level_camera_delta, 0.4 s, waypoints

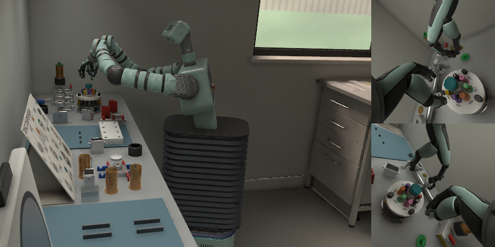R -489 522 2291, 0 100 0, -82 0 -58, 0, tips 14 34 104, 18 45 105, 4 44 104. L -499 515 2192, 0 100 0, 87 0 -49, 50, tips 13 -8 104, 20 -70 105, 5 -71 105. Base. Camera 713, 2 32 95, 100 -6 0

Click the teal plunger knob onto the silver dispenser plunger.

R494504427500500500500t500501500i500500499m500500501 L492490412500500500499t500500500i500500500m500500500 B500500500
